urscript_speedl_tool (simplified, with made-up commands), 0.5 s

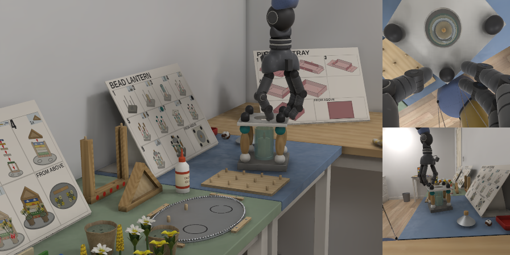R 242 367 1750, 1 100 0, 90 -1 43, 42, tips 0 -33 177, 15 32 178, -15 32 178. Base. Camera 538, 0 23 97, 100 2 0

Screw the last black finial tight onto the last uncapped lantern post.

speedl(in_tool([-0.005, -0.001, 0.000, 0.01, 0.00, -1.79]), a=5)
rq_move(183)
set_thumb([0.000, 0.000, 0.000])
set_index([0.000, 0.000, 0.000])
set_middle([0.000, 0.000, 0.000])
set_base([0.000, 0.000, 0.000])
